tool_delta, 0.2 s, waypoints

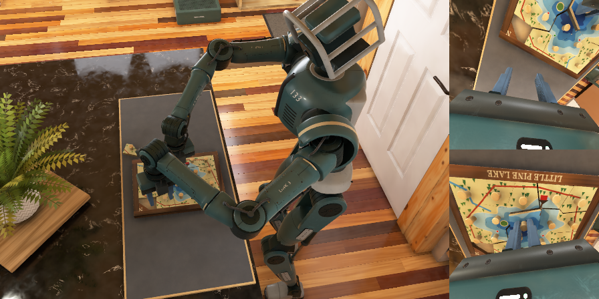R -130 1178 929, 0 100 0, 90 0 44, 13. L -165 1097 755, 0 100 0, 91 0 41, 48. Base. Camera 1236, 2 75 66, 100 -2 0

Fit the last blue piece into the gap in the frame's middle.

R500499500500500500487 L500500500 B500500500
